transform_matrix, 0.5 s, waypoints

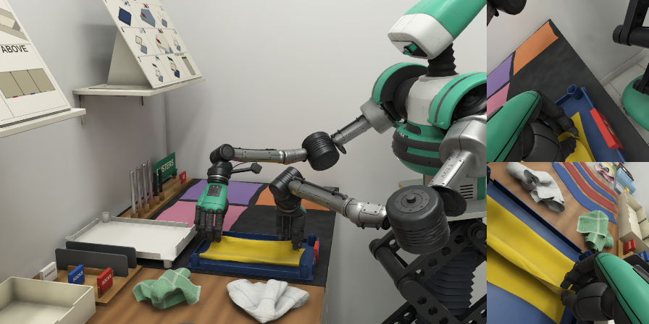R 587 -48 40, 1 -1 -100, 26 96 0, 0, tips 15 51 121, 22 65 125, 4 65 124, -12 66 122, -28 68 109. L 386 26 39, -1 0 -100, 27 96 0, 0, tips 13 -40 121, 21 -52 125, 3 -54 125, -14 -59 123, -29 -58 110. Base. Camera 582 1177 556, -5 -97 -25, -100 5 0
right matrix: -0.965 0.263 0.010 0.587 0.263 0.965 -0.007 -0.048 -0.012 -0.004 -1.000 0.040; gripper: 0.000; thumb: 0.015 0.051 0.121; index: 0.022 0.065 0.125; middle: 0.004 0.065 0.124; ring: -0.012 0.066 0.122; little: -0.028 0.068 0.109
left matrix: -0.962 0.271 -0.008 0.386 0.271 0.963 0.002 0.026 0.008 0.000 -1.000 0.039; gripper: 0.000; thumb: 0.013 -0.040 0.121; index: 0.021 -0.052 0.125; middle: 0.003 -0.054 0.125; ring: -0.014 -0.059 0.123; little: -0.029 -0.058 0.110
base: 0.000 0.000 0.000

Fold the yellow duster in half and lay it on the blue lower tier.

right matrix: -0.965 0.263 0.010 0.587 0.263 0.965 -0.006 -0.048 -0.012 -0.003 -1.000 0.040; gripper: 0.038; thumb: 0.015 0.020 0.124; index: 0.021 0.073 0.126; middle: 0.004 0.073 0.125; ring: -0.012 0.074 0.122; little: -0.028 0.076 0.109
left gripper: 0.037; thumb: 0.015 -0.021 0.124; index: 0.021 -0.074 0.125; middle: 0.004 -0.073 0.125; ring: -0.013 -0.073 0.122; little: -0.027 -0.075 0.109
